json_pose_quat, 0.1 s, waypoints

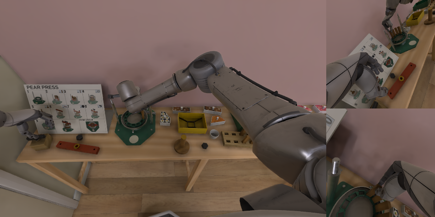R 746 -7 991, 7 -1 -100, 96 -27 7, 0, tips 16 38 134, 18 59 135, 7 49 68, -12 47 60. L 607 402 1057, 0 0 -100, -72 70 0, 48, tips 13 -18 134, 24 -83 136, 6 -83 135, -11 -84 131. Base. Head -15 48. Camera 133 -17 1597, 64 -18 -75, -26 -97 0
{"right": {"position": [0.746, -0.007, 0.991], "rotation": [0.026, 0.796, 0.604, 0.023], "gripper": 0.000, "thumb": [0.016, 0.038, 0.134], "index": [0.018, 0.059, 0.135], "middle": [0.007, 0.049, 0.068], "ring": [-0.012, 0.047, 0.060]}, "left": {"position": [0.607, 0.402, 1.057], "rotation": [0.002, 0.390, -0.921, 0.000], "gripper": 0.048, "thumb": [0.013, -0.018, 0.134], "index": [0.024, -0.083, 0.136], "middle": [0.006, -0.083, 0.135], "ring": [-0.011, -0.084, 0.131]}, "base": [0.000, 0.000, 0.000], "head": [-0.263, 0.839]}

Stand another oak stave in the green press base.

{"right": {"position": [0.746, -0.008, 0.985], "rotation": [0.029, 0.795, 0.606, 0.016], "thumb": [0.019, 0.071, 0.119], "index": [0.024, 0.026, 0.117], "middle": [0.007, 0.048, 0.068], "ring": [-0.011, 0.046, 0.060]}, "left": {"rotation": [0.002, 0.386, -0.922, 0.000], "middle": [0.006, -0.084, 0.135]}, "base": [0.000, 0.000, 0.001], "head": [-0.260, 0.838]}
